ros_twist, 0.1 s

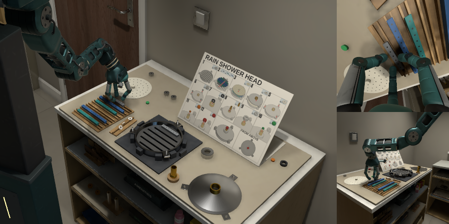R 535 -11 56, 0 0 -100, -16 99 0, 28, tips 0 -23 152, 19 11 153, -19 11 153. Base. Camera -820 -784 1171, 74 29 -61, 39 -92 3

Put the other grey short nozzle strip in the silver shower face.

twist: {linear: {x: -0.002, y: 0.002, z: -0.035}, angular: {x: 0.00, y: 0.00, z: 0.00}}
gripper: {position: 0.029}
thumb: {thumb_x: 0.000, thumb_y: 0.000, thumb_z: 0.000}
index: {index_x: 0.000, index_y: 0.000, index_z: 0.000}
middle: {middle_x: 0.000, middle_y: 0.000, middle_z: 0.000}
cmd_vel: {linear: {x: 0.000, y: 0.000}, angular: {z: 0.00}}
